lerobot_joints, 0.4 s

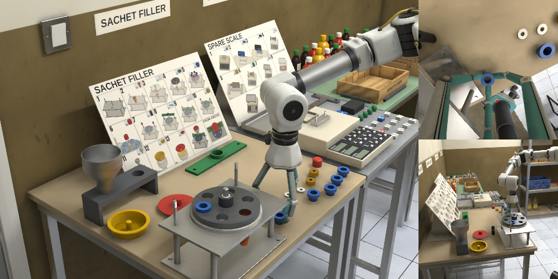R joints 72 80 -93 105 -99 70 26, 400 -401 26, 0 0 -100, -100 0 0, 26, tips 0 -21 198, 16 10 199, -16 10 199. Torso joints 429. Base. Camera 371 715 776, 16 -88 -44, -98 -18 -1
{"j1.pos": 71.7, "j2.pos": 79.8, "j3.pos": -92.8, "j4.pos": 104.6, "j5.pos": -99.3, "j6.pos": 70.5, "j7.pos": 26.5, "grip.pos": 15, "thumb_x.pos": 0.0, "thumb_y.pos": -21.1, "thumb_z.pos": 198.5, "index_x.pos": 16.0, "index_y.pos": 9.6, "index_z.pos": 199.0, "middle_x.pos": -16.4, "middle_y.pos": 9.7, "middle_z.pos": 198.7, "t1.pos": 429.4, "forward.pos": 0.0, "left.pos": 0.0, "turn_left.pos": 0.0}

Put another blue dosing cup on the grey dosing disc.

{"j1.pos": 77.8, "j2.pos": 82.1, "j3.pos": -86.3, "j4.pos": 108.9, "j5.pos": -94.8, "j6.pos": 82.3, "j7.pos": 26.9, "grip.pos": 7, "thumb_x.pos": 0.0, "thumb_y.pos": -8.3, "thumb_z.pos": 194.5, "index_x.pos": -1.0, "index_y.pos": -2.3, "index_z.pos": 192.0, "middle_x.pos": 0.6, "middle_y.pos": -0.3, "middle_z.pos": 192.1, "t1.pos": 429.5, "forward.pos": 0.0, "left.pos": 0.0, "turn_left.pos": 0.0}
